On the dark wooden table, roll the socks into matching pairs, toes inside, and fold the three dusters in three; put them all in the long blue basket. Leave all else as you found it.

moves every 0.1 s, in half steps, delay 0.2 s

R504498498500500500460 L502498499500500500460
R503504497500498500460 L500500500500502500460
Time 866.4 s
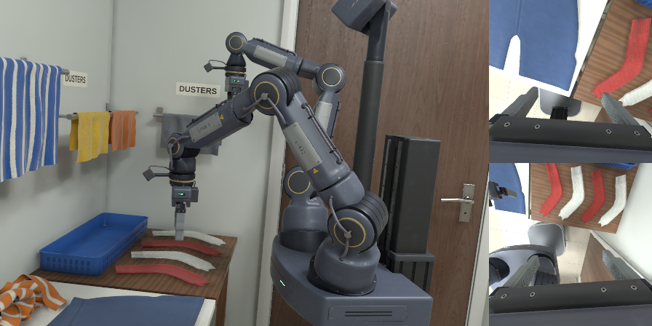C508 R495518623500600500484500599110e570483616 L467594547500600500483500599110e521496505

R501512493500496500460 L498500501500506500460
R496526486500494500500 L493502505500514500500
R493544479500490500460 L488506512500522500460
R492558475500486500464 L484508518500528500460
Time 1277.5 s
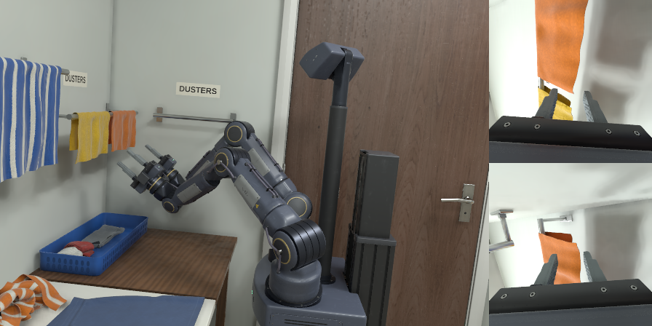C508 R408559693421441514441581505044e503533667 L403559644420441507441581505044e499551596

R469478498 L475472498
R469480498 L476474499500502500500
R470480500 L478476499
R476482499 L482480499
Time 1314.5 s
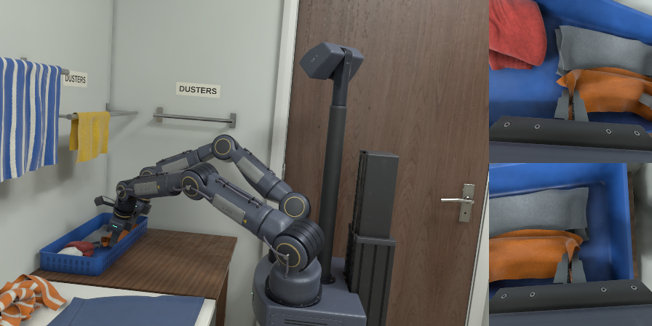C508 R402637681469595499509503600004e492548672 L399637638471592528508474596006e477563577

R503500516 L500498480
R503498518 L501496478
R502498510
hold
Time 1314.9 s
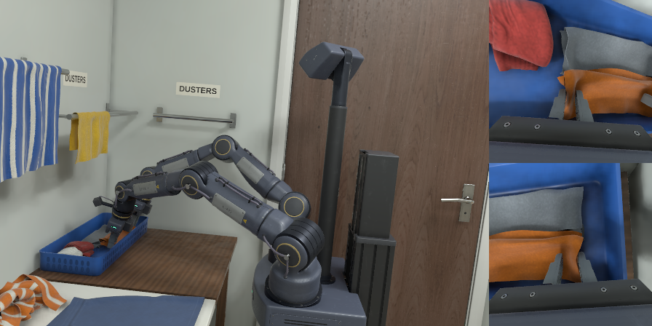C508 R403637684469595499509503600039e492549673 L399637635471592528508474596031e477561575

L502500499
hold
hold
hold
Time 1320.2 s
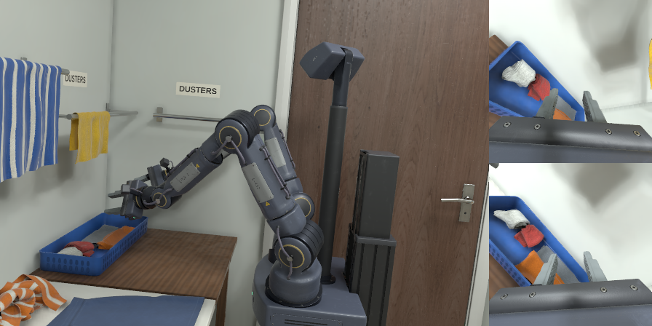C508 R408590648407534484464429560045e522518659 L405590598414526544502415553043e502522536

L503496497
R502498499
hold
R502492495503500507500 L502494495504498505500
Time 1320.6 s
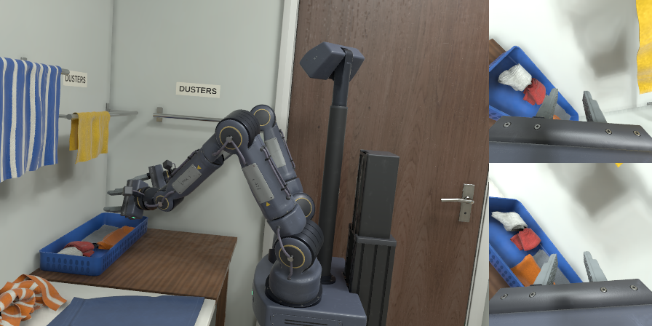C508 R409588647406531484466426557045e522518658 L405588596413522544503414550043e502522535

R503484488510498519500 L503484486511492511500
R506478478518496527500 L504476479514490513500
R507476475521496528500 L505474476517490514500
R505474476521498530500 L504474474518488516500
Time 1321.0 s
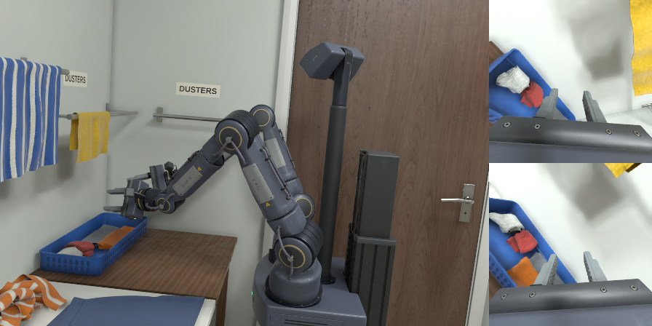C508 R409586644404521484473419552045e521518655 L405586594410515541506411545043e502522535

R506472478520500531500 L504474474518488516500e495504504
R506474478519502529500 L503474477517488514500
R508474477521502528500 L505474476517490514500
R506474478521500528500 L504474474518490516500
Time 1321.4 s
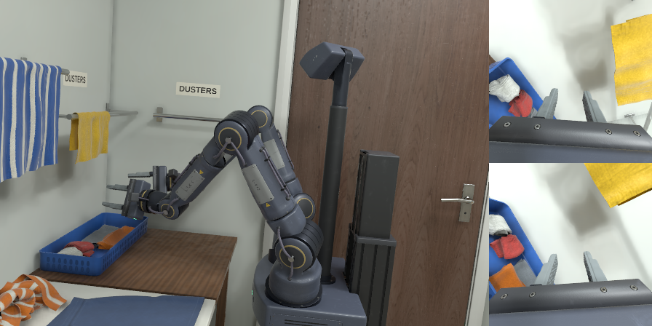C508 R410581640401504485491408539045e518518649 L406581589406500535512407535043e502523534

R504472479518500527500 L502474475518490516500
R500472478515502526500 L498470479519490518500
R495468478515506526500 L493468483517490519500
R490466481514510527500 L489468485518492521500
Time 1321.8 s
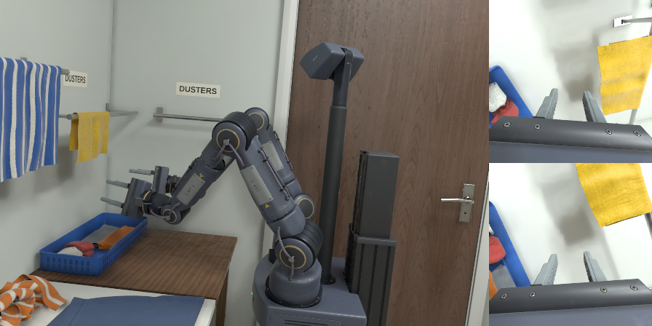C508 R410576635402487485509404526045e515520644 L406575584405486528521405524043e500524534

R488466483512512528500 L489466485518494521500
R488466481510514528500 L487466486518496523500
R488466483511514526500 L488464488518496523500
R488466481511516526500 L488466488518496523500
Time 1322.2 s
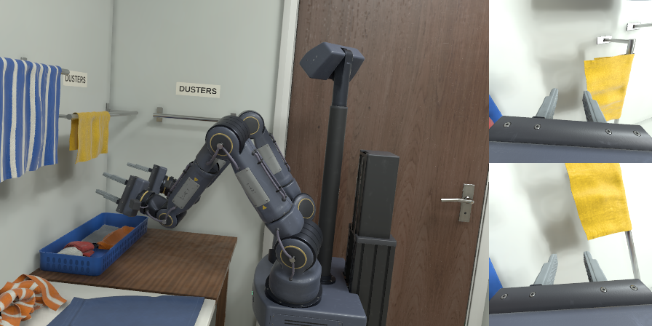C508 R408570632404472490526405517045e511522638 L403570582406472521532406515043e497526535

R488464483509518527500 L489466485518496523500
R488466481509518527500 L489468485518498523500
R488468483508516525500 L490468487518498521500
R492474486508514523500 L492472491517498519500
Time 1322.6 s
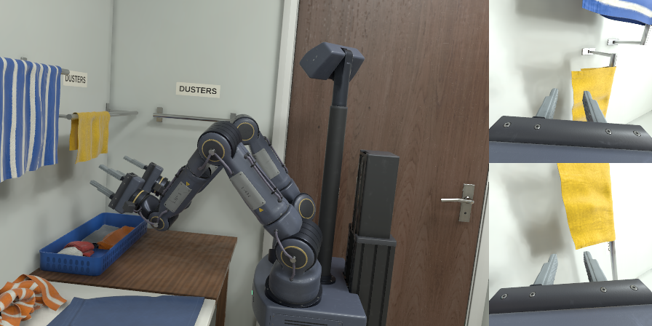C508 R405563628410456498544410506045e506527631 L400563579412455514546411504043e492530536

R496482491505512517500 L495480493511498515500
R500490496503510512500 L498490496507498510500
R502494499501506506500 L501494497503500507500
R502498499500504504500 L503498501502500506500
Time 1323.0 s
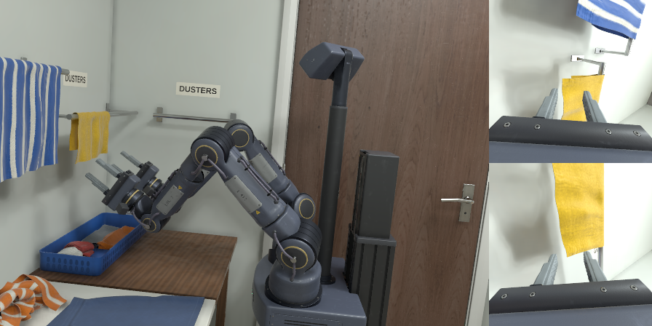C508 R403559626418443504557418497045e502531625 L398559577418444508556417496043e488534537

R503498501
L503498501
hold
hold
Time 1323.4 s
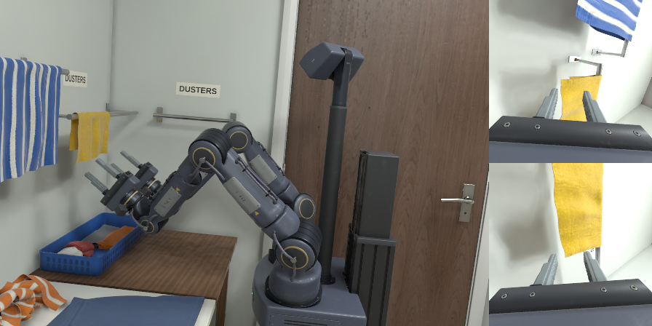C508 R403558626419441506559419495045e501533623 L398558577419441507559419495043e486536538

hold
R494492501 L494494502
R484486503500502500500 L484488504
R474480505 L472482505
R467478505 L466480506
R463474505 L461478506
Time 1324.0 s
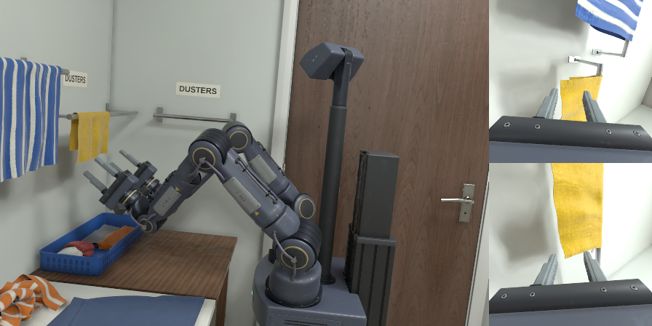C508 R400557626419441507559419495045e500533624 L396557577419441507559419495043e486536538

R463474505 L462480508
R470478506 L470482506
R480484504 L480486504
R492490501 L490492502
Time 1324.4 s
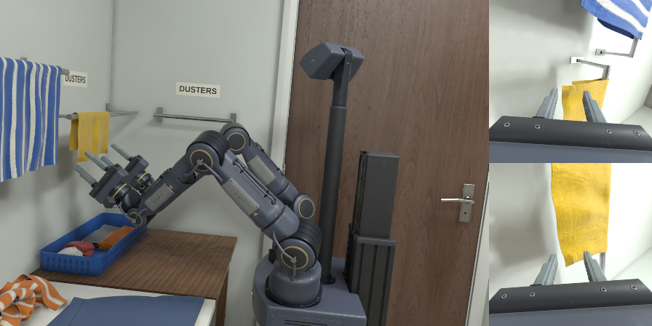C508 R392552627419441507559419495045e499535625 L388553578419441507559419495043e484538539

hold
hold
hold
hold
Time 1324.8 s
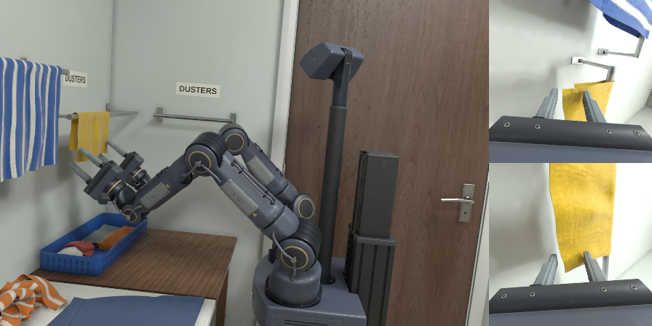C508 R390551627419441507559419495045e498535625 L386552579419441507559419495043e484538540

R503498501498502501460 L503498501500500500460
R503498501498502501460 L503498501500500500460
R502498499500500500460 L503498501500500500460
hold
R503498501500500500469 L503498501500500500463
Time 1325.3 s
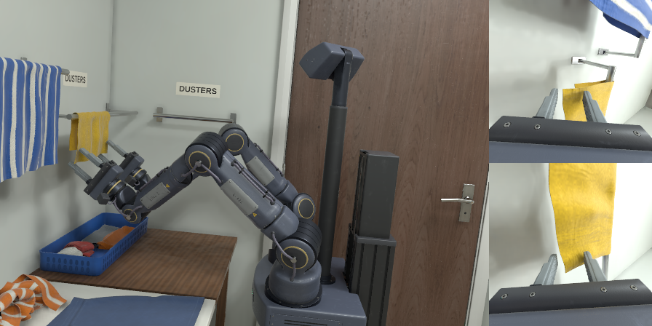C508 R390551627420441508559419495031e498535625 L386552579419441507558419495038e484538540

hold
hold
hold
hold
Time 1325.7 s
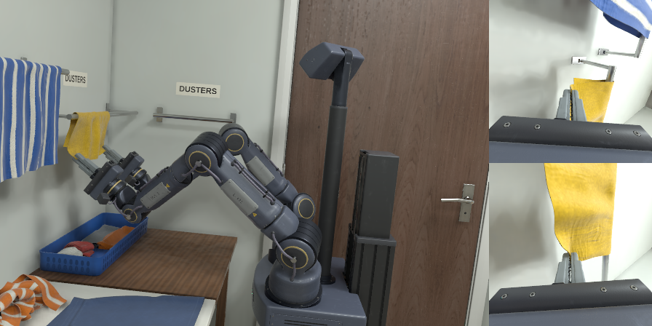C508 R390551627419441508558419495002e498535625 L386552579419441507558419495002e484538540

hold
hold
hold
hold
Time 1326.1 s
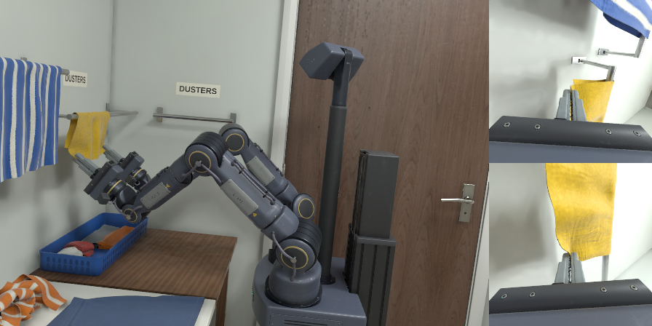C508 R390551627419441508558419495002e498535625 L386552579419441507558419495002e484538540

hold
hold
hold
hold
hold
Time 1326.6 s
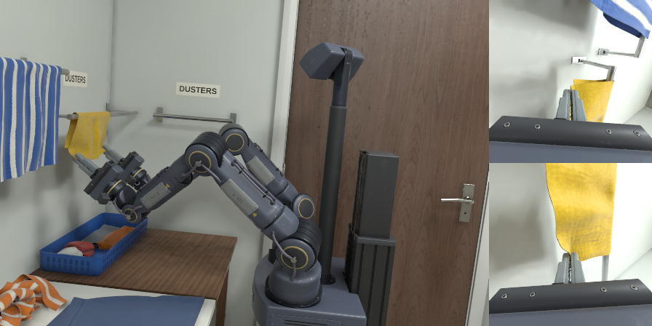C508 R390551627419441508558419495002e498535625 L386552579419441507558419495002e484538540

R509498501499498498500 L508498499497502499500
R517498499500498496500 L517498499497504497500
R530498498501496491500 L530496498496506491500
R538500497503494486500 L540496496495508487500
R547500497504490483500 L549494497493510483500e549454477
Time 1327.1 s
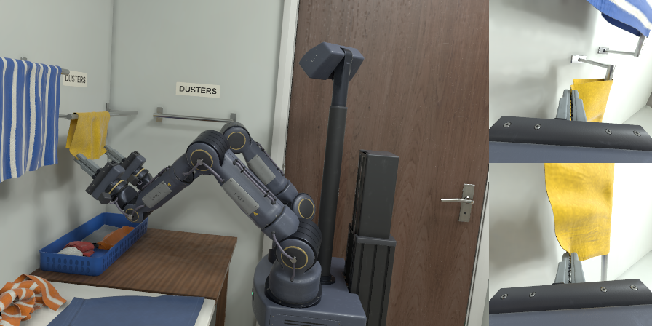C508 R393551627417444507556417495002e501532626 L388552579418444510556417495002e486535538

R549500498505490481500 L550496496491512480500
R548502499503488477500 L549496498493514479500
R547502497502488475500 L548500495492514477500
R540504496501490476500 L540502498494512476500
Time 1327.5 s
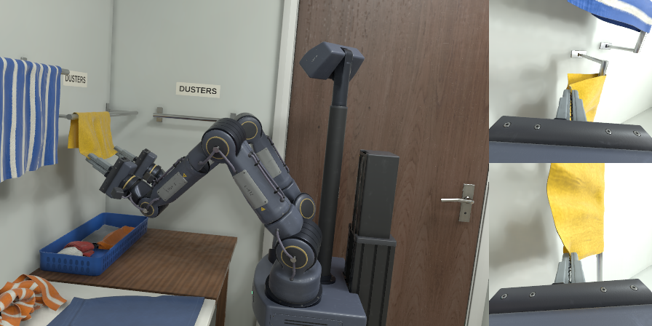C508 R402551627410456499544410497002e512523631 L398552578412456519544410495002e498526532

R534504498499490477500 L534502498496510476500
R530504498498490475500 L532502499496508476500
R530504498497492473500 L532504497498508475500
R530504498497492473500 L530504498498508475500
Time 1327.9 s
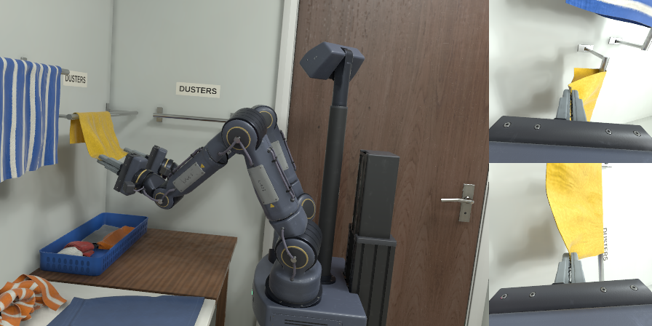C508 R409552626404472492528404500002e523516638 L405552577408472527528404496002e509520526

R530504498497492473500 L530504498498506475500
R530504498497492473500 L530504500498506475500
R530504498496492471500 L530502500501506476500
R532504497496492471500 L532504497501508476500
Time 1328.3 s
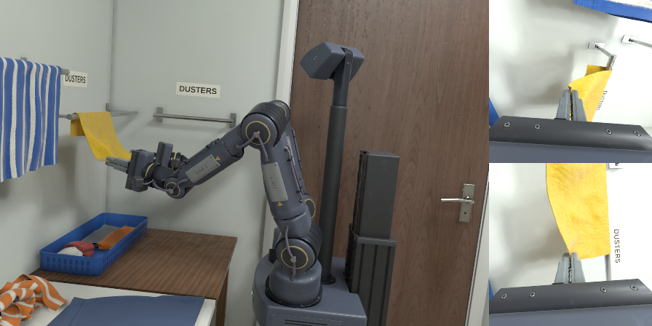C508 R414553625401488488512401503002e532513644 L410553577406487531513401496002e517517523

R532504499497492473500 L532504499498508475500
R532504497495490474500 L532504497498508475500
R532504499495490472500 L532502499498508475500
R532504497496490471500 L532504497500508474500
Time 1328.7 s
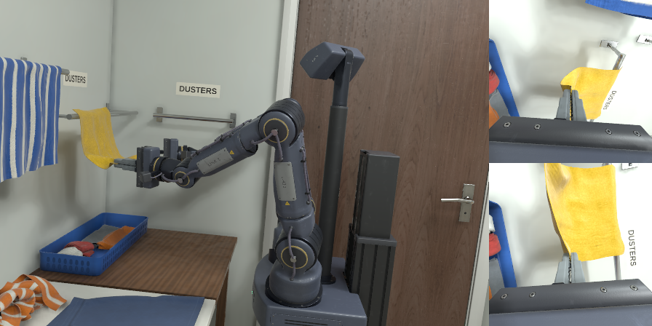C508 R420554625402507483492400505002e542511653 L416554577407503536495400497002e527514519

R533502497497490473500 L532502497500508474500
R533502497497488473500 L532504497500510474500
R532504497495488472500 L532504499499510477500
R529504501495490474500 L527504497500508478500
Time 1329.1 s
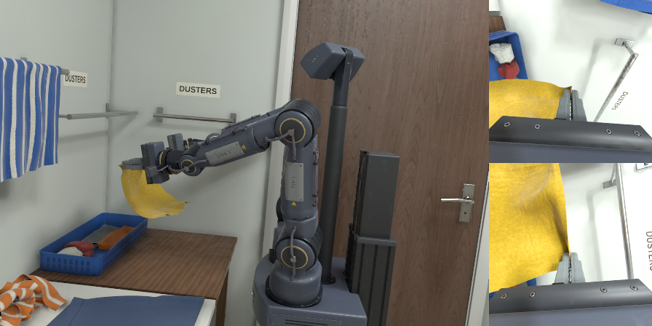C508 R428555624407527474470405507002e552511662 L423555576412522543475403498002e538514515

R528504499496492476500 L525502498500508478500
R523502499498494481500 L521502498499506483500
R513500499500496489500 L513500501501506491500
hold
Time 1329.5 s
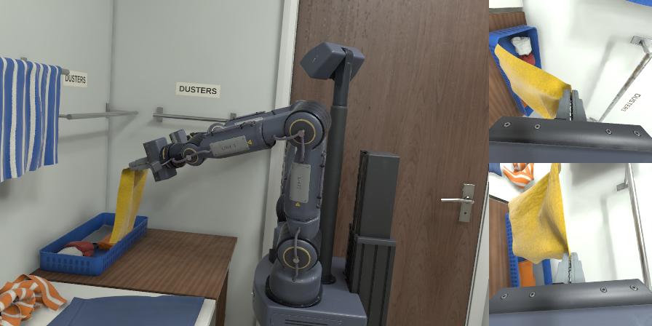C508 R432556624414540468456411508002e554512665 L428556576418534546462407500002e542514514

L502500499
hold
hold
hold
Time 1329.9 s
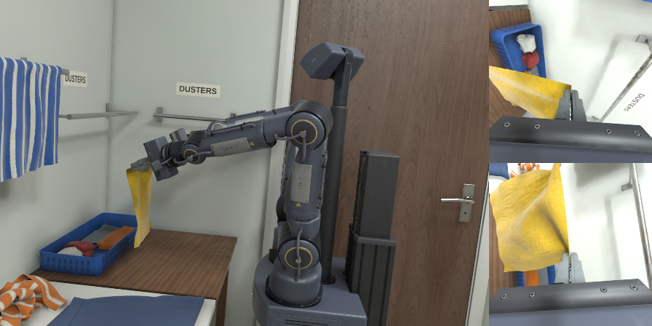C508 R433557624416543467453412507002e555512666 L429557576420535548460408501002e543514513

R503498501
R506502504499500494500 L505502502500502496500
R514508507502500484500 L511508506500504485500
R515514511503500477500 L515514511499506477500
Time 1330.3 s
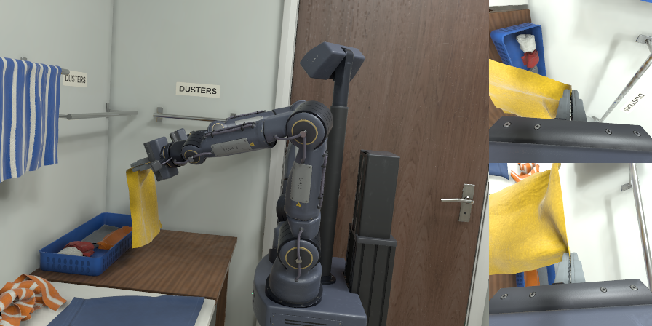C508 R433557624416543467452413507002e555512666 L429557576420536548459409501002e543514513

R514520513504502474500 L514520513498506475500
R508524518505504476500 L509524516495506474500
R503524523508508477500 L504524520495504474500
R499522524509510476500 L499522522493502473500
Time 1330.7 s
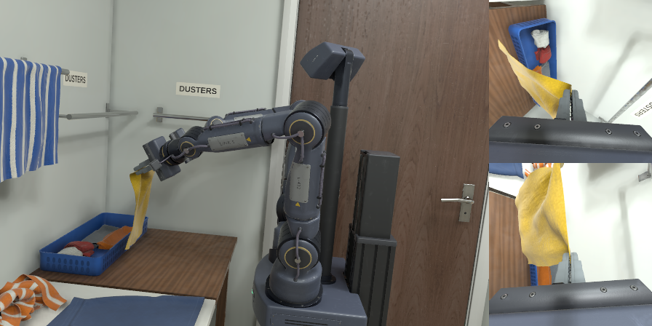C508 R435560627423556469440421506002e555512665 L431560578428548550447416503002e542514513

R498522525511512476500 L497522523489498470500
R497522528511512476500 L495522524485494470500
R495520528511512476500 L495520524481490471500
R494520527511512476500 L495520524479486472500
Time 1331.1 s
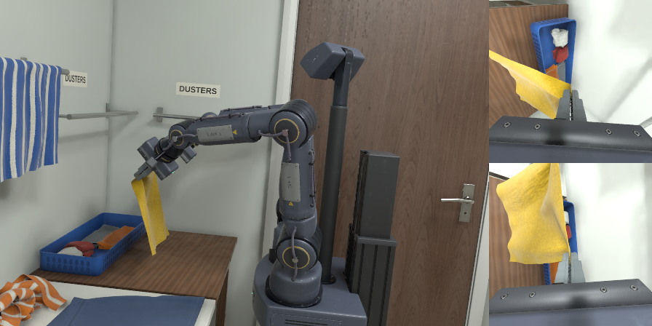C508 R435565632432570478428431506002e551511661 L430565583440564547430429509002e534514516

R494520527512512477500 L495520524478484474500
R492522527512512477500 L493522525477482477500
R490522528514512477500 L489520524478482479500
R488522527514510477500 L486522523478484479500
